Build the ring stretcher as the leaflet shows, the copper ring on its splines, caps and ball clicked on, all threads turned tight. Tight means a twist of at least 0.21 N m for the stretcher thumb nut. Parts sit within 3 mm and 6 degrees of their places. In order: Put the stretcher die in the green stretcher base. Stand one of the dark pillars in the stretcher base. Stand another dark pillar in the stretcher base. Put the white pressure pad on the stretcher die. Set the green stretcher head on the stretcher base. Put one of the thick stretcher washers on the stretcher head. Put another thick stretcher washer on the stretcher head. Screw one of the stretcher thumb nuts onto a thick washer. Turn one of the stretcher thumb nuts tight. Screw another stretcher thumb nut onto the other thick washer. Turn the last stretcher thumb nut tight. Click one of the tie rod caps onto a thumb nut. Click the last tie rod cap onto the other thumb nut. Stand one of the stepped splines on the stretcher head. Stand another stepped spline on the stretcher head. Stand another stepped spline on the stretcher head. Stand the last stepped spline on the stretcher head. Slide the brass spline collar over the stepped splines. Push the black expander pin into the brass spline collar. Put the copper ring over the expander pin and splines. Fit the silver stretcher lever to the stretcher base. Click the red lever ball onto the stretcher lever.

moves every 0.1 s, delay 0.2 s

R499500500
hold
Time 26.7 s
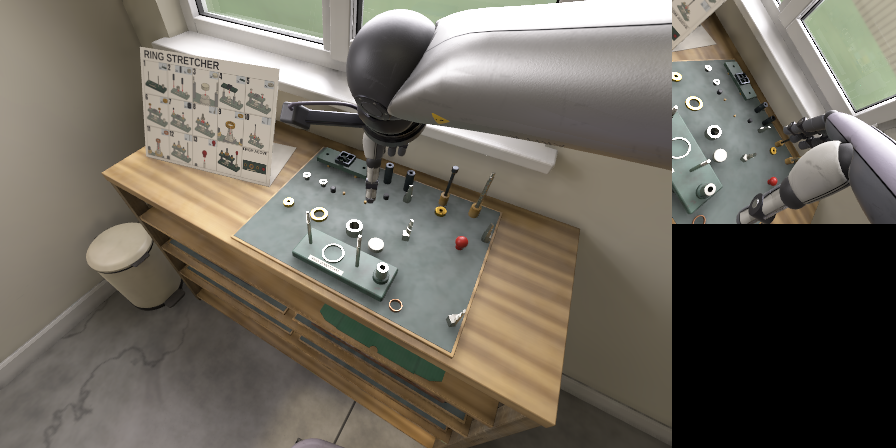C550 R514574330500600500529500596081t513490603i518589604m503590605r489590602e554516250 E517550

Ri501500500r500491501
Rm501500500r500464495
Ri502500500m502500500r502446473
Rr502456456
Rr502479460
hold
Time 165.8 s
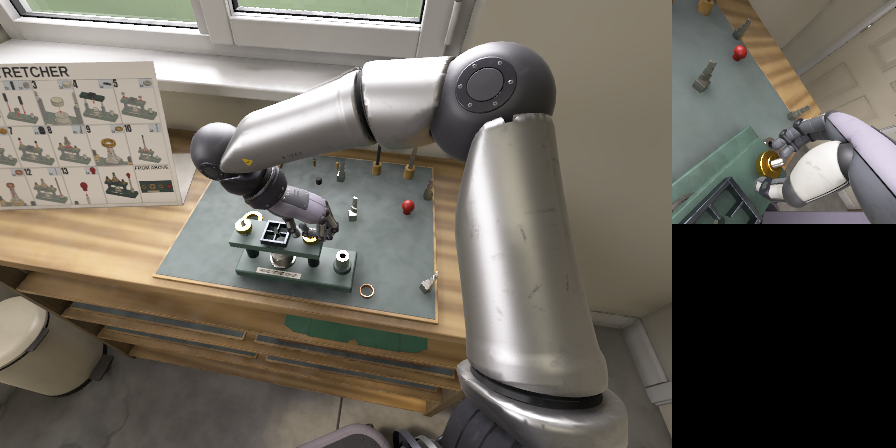C551 R488610328500600500599500516031t513517605i520561605m506561605r492534555e531538305 E480551

R499499499500425500500
R499499499500425500500
R499499498500425500500
R499499498500425500500
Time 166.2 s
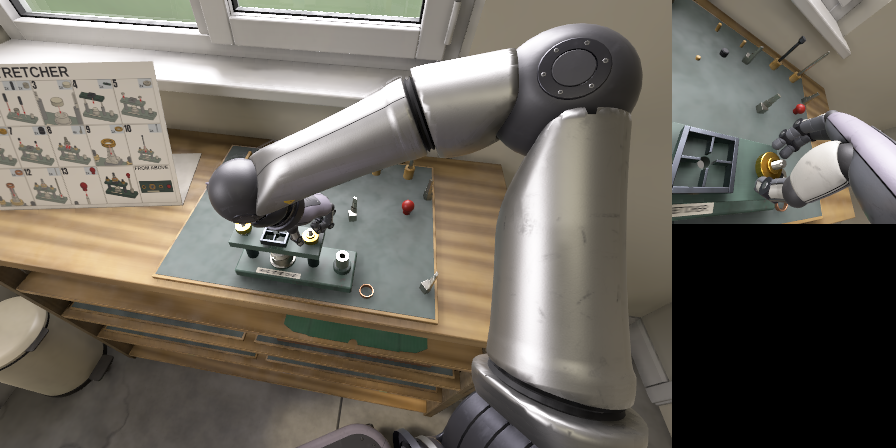C551 R488610329499600500564501577031t513517605i520561605m506561605r492534555e540535303 E480551

R499499498501425500500
R499499498501424500500
R500499498501426500500
R500498499501430501500
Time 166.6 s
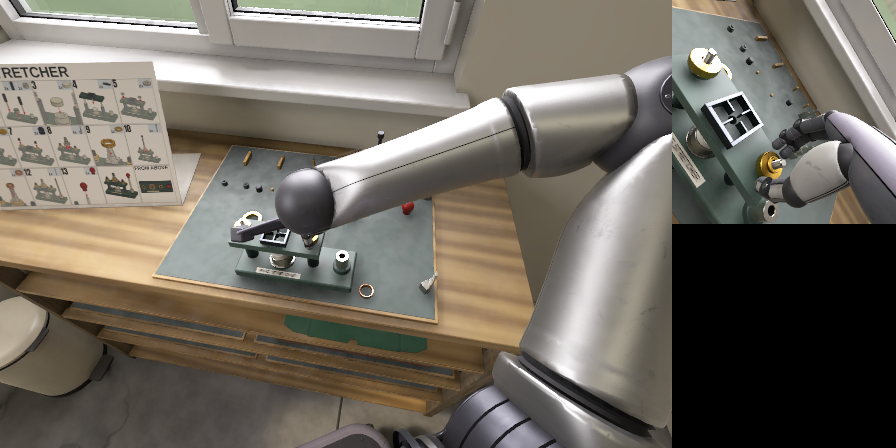C551 R488610328500600499487501599031t513517605i520561605m506561605r492534555e560539300 E480551

R499498500501436501500
R499498501502453502500
R498499502502472502500
R499499501
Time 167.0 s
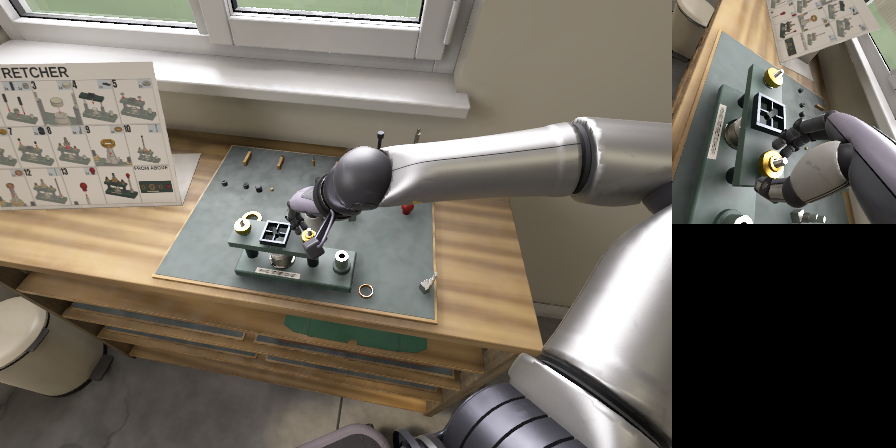C551 R488610328501600499423502564031t513517605i520561605m506561605r492534555e576549295 E480551

hold
hold
hold
Rt500503500i500497500m500497500
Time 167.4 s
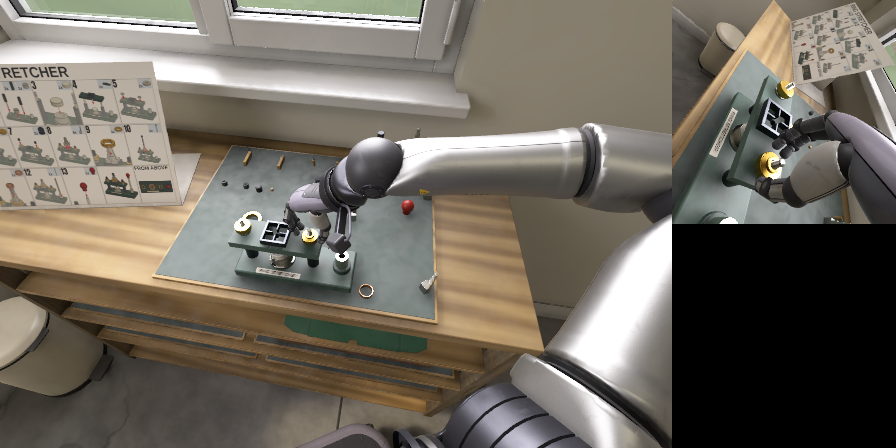C551 R488610328499600501413499550031t513517605i520561605m506561605r492534555e578552295 E480551

R499500499500501499500t500506500i500495500m500495500
R499500499500502499500i500495500m500495500
R499499499500503499500t500505500i500495500m500494500
Rt500500499i500495500m500499500
R499500499500505500500t500502499i500499499m500499499
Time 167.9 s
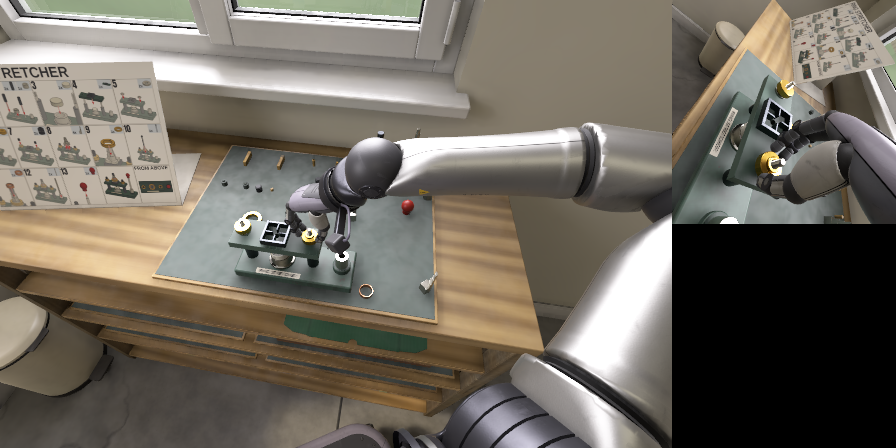C551 R488610328500600500414500551023t513521605i520557605m506557606r492534555e578552295 E480551

R500500499500520500500t501507498i500498499m499497498r500500499
R500500499500537500500t501510498r500500498e487485502
R499499500500553500500
R499500500500564500500t501507499i499497499m500497499r500500498
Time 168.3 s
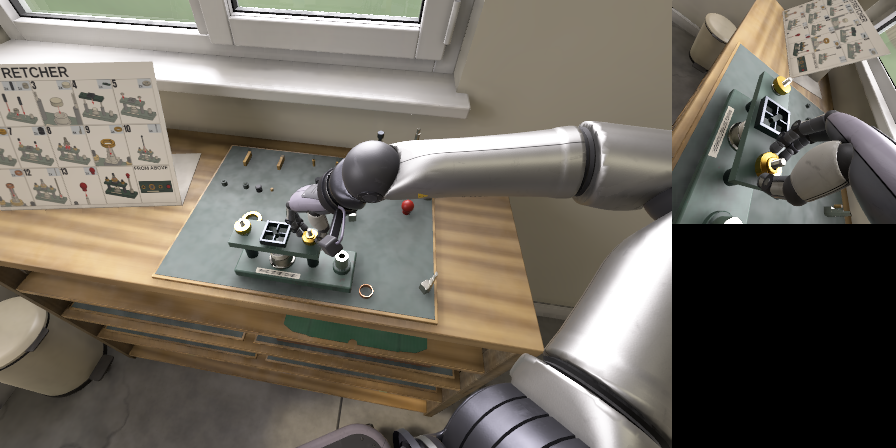C551 R488610328500600500420500561021t512522604i520555605m505556605r492534555e578551295 E480551

R499500501501570500500t501505499i499496499m500496499r500500498
R499500501502574500500t501505499i499497499r500500498
R499501500502575500500r500500498
R499501500502576500500r500501498
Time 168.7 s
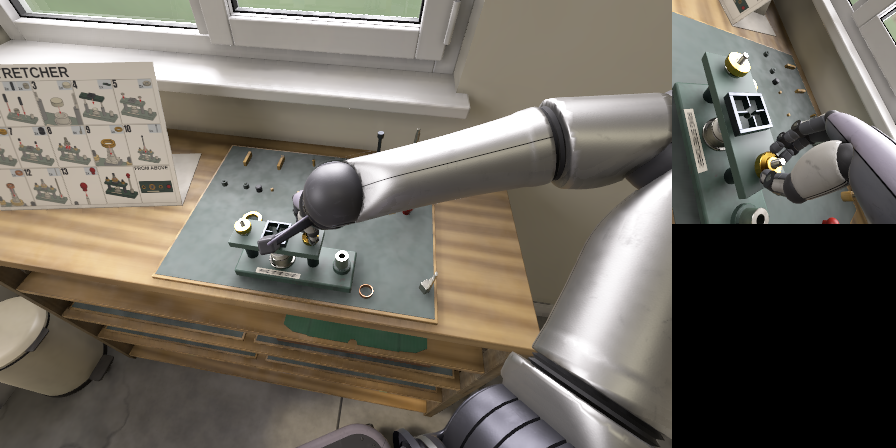C551 R488610328501600498475502597017t512526604i520554605m505555605r492534552e567542297 E480551

R499501499501576499500
R499501499501576499500i500499500
R499502498500575499500
R498502498500575499500t501504499
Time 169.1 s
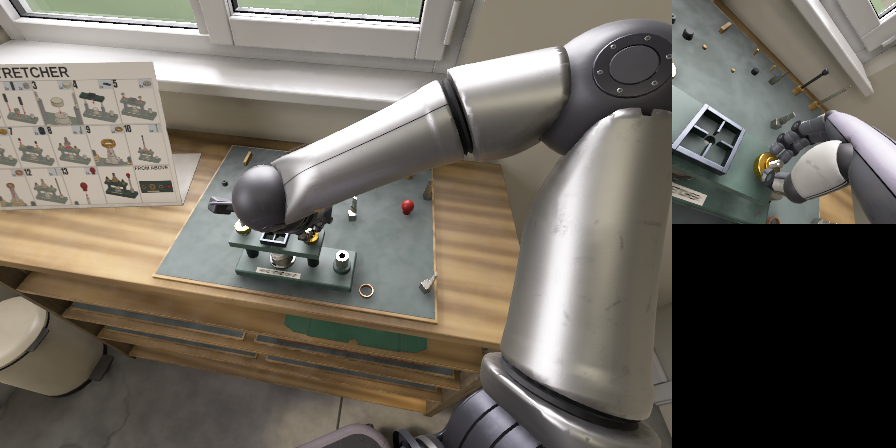C551 R488610329499600500554501584015t512526604i520553604m505554604r492535550e546534301 E480551

R498502498500575499500
R498502499500576499500
R499502499499576499500i500499500
R499502499499576500500
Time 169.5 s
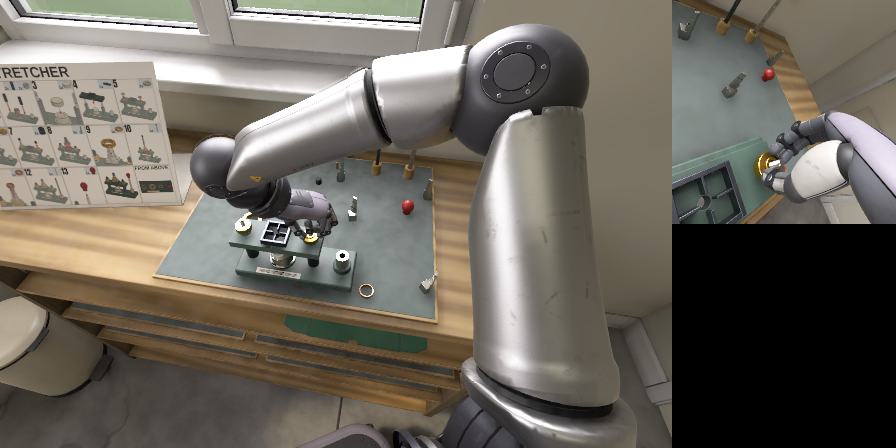C551 R488610329500600501598500519014t512527603i520553604m505554605r492535550e531535303 E480551

R499502499499575500500
R499502499499575500500
R499502499499576500500
R499502500499576501500e537516511
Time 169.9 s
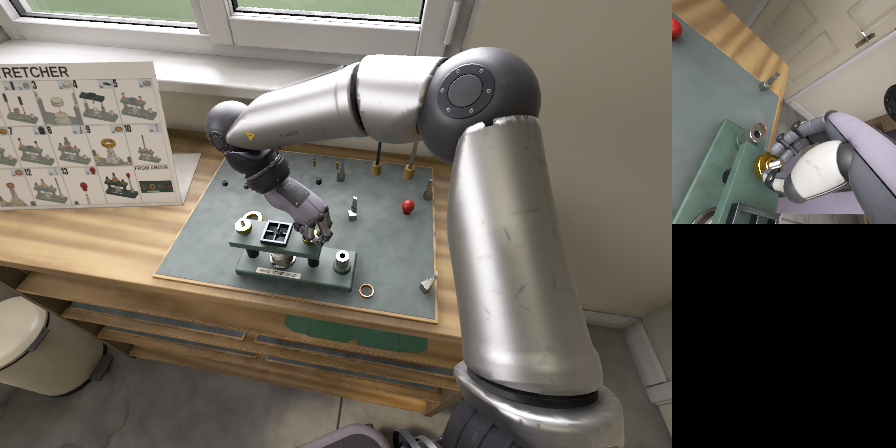C551 R488610328500600501581500441014t512527603i520553605m505554605r492535550e527540306 E480551

R498503500500576501500e553524512
R499503500499576501500e567532510
R499502500499576501500e573536504
R500502500499577501500
